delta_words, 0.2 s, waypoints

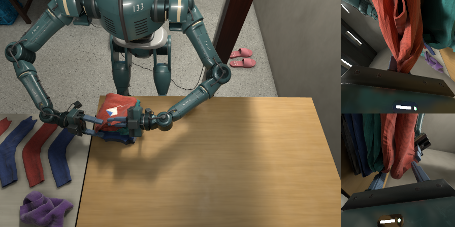R -273 764 298, 97 9 -21, 17 -92 34, 69. L -219 719 308, -100 8 2, 3 64 -77, 6. Base. Camera 859, 1 90 43, 100 -2 0

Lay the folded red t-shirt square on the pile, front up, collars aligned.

R right 1 away 4 L right 0 open 1 B500500500
